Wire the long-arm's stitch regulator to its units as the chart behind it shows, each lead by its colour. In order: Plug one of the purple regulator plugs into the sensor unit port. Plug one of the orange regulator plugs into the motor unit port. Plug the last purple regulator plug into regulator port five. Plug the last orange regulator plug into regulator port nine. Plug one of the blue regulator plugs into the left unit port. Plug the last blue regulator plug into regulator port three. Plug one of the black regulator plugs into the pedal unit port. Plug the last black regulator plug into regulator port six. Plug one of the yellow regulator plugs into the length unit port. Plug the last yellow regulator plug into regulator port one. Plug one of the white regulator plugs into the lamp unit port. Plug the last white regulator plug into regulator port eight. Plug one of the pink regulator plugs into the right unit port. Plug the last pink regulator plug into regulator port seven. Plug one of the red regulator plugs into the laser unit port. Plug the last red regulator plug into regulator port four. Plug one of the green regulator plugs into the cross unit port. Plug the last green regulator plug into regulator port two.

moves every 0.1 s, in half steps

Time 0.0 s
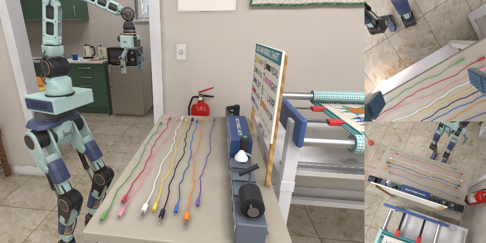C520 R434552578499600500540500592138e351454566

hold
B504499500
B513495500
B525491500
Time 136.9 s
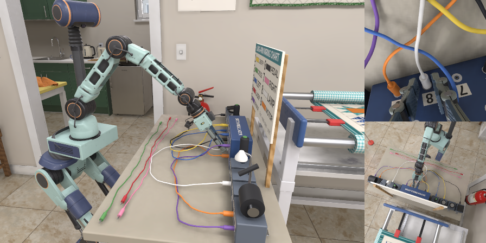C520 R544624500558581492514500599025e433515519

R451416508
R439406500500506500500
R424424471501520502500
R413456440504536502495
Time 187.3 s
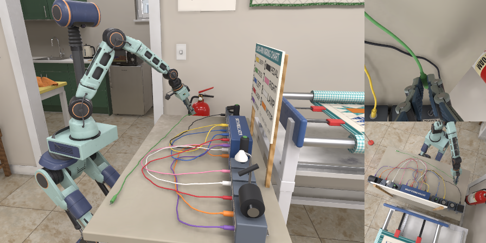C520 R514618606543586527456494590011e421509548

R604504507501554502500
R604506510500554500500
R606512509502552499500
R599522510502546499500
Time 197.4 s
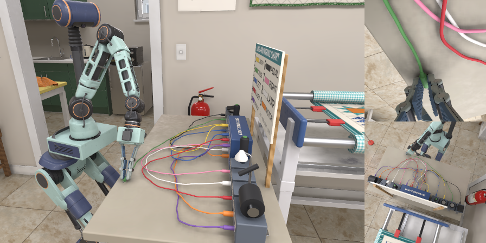C520 R444633455490586451598501480011e420506539

hold
hold
R501474502502496499500
R508444509502490499500
R531430536500476500500
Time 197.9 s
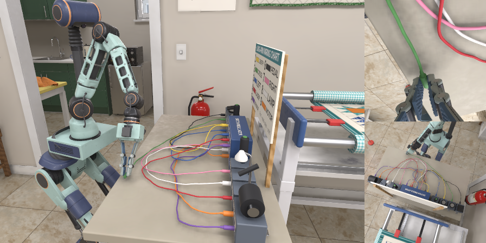C520 R445627456492587451599500484011e412503538

R559434565498462501500
R576448582498454501500
R583460589500452500500
R589470590500452500500
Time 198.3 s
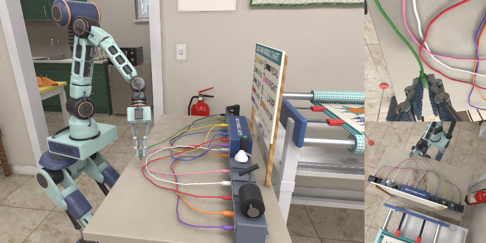C520 R460615472508586450599500516011e394497536

R590474591501452502500
R590476589501450502500
R591478590502450499500
R592478587502450499500
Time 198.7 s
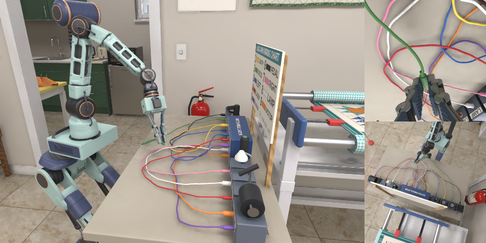C520 R477610489522587455589501546011e393497536

R595478587502450499500
R596476583502450499500
R599476584502450499500
R598480579502450499500
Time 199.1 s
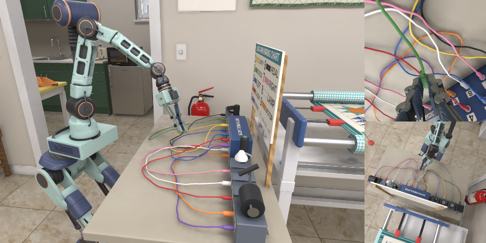C520 R500605511538587469562501578011e399499541

R600484575502450499500
R607490568502450499500
R612498559502452499500
R601516528502460499500
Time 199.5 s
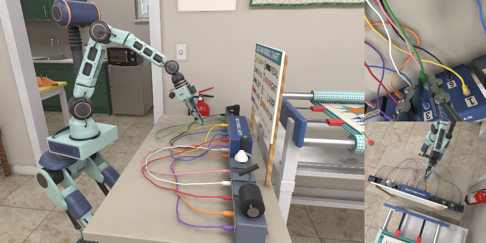C520 R520603525545587483534501594011e412503543

R589532502500468497500
R570534489500480497500
R547526491
R522512494
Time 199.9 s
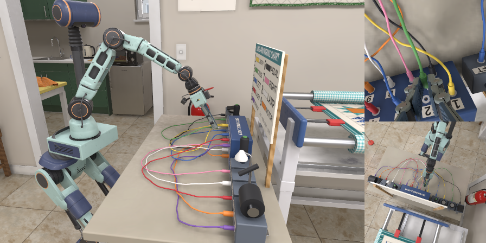C520 R539609526548587493514500599011e426510540

hold
R499500498500500500500
hold
R502500496
